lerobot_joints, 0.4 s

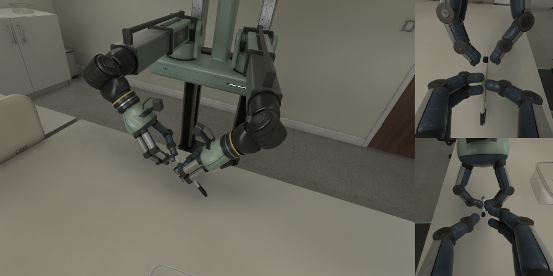R joints -7 88 236 45 -84 2, 701 86 142, 0 71 -71, 100 3 2, 14, tips 0 -16 146, 12 15 147, -12 15 146. L joints 11 86 244 44 -95 -11, 701 122 110, 0 -71 -71, -100 0 0, 1, tips 0 10 129, 12 -8 131, -12 -8 132. Torso joints 572. Camera 1103 271 502, -81 -19 -56, -31 94 13
{"right_j1.pos": -7.3, "right_j2.pos": 88.5, "right_j3.pos": 236.1, "right_j4.pos": 44.9, "right_j5.pos": -83.9, "right_j6.pos": 2.1, "right_grip.pos": 11, "right_thumb_x.pos": 0.0, "right_thumb_y.pos": -16.0, "right_thumb_z.pos": 145.6, "right_index_x.pos": 11.5, "right_index_y.pos": 15.4, "right_index_z.pos": 146.6, "right_middle_x.pos": -11.5, "right_middle_y.pos": 14.6, "right_middle_z.pos": 146.5, "left_j1.pos": 10.8, "left_j2.pos": 85.8, "left_j3.pos": 244.0, "left_j4.pos": 44.2, "left_j5.pos": -94.6, "left_j6.pos": -10.6, "left_grip.pos": 1, "left_thumb_x.pos": 0.0, "left_thumb_y.pos": 10.4, "left_thumb_z.pos": 129.1, "left_index_x.pos": 11.5, "left_index_y.pos": -7.8, "left_index_z.pos": 131.4, "left_middle_x.pos": -11.5, "left_middle_y.pos": -7.7, "left_middle_z.pos": 131.5, "t1.pos": 572.4}

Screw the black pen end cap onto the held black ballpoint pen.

{"right_j1.pos": -7.3, "right_j2.pos": 88.6, "right_j3.pos": 241.0, "right_j4.pos": 44.9, "right_j5.pos": -83.9, "right_j6.pos": -54.2, "right_grip.pos": 11, "right_thumb_x.pos": 0.0, "right_thumb_y.pos": -16.3, "right_thumb_z.pos": 145.7, "right_index_x.pos": 11.5, "right_index_y.pos": 15.8, "right_index_z.pos": 146.9, "right_middle_x.pos": -11.5, "right_middle_y.pos": 14.5, "right_middle_z.pos": 146.6, "left_j1.pos": 10.8, "left_j2.pos": 85.8, "left_j3.pos": 244.0, "left_j4.pos": 44.2, "left_j5.pos": -94.6, "left_j6.pos": -10.6, "left_grip.pos": 0, "left_thumb_x.pos": 0.0, "left_thumb_y.pos": -2.8, "left_thumb_z.pos": 119.1, "left_index_x.pos": 11.5, "left_index_y.pos": 4.2, "left_index_z.pos": 123.6, "left_middle_x.pos": -11.5, "left_middle_y.pos": 3.4, "left_middle_z.pos": 125.2, "t1.pos": 572.4}
